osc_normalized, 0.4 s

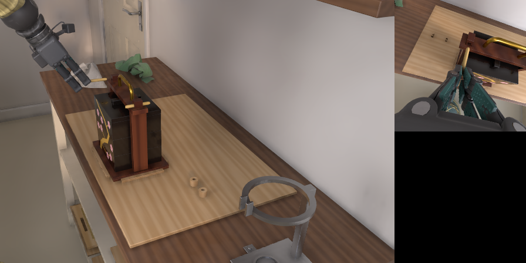R 484 108 1083, 51 11 -85, 22 -98 0, 7. Base. Camera 524 -967 1517, 23 84 -49, 97 -25 4

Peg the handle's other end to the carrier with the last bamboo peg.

[0.015, 0.001, -0.010, -0.002, -0.006, 0.001, 0.99, 0.000, 0.000, 0.000]
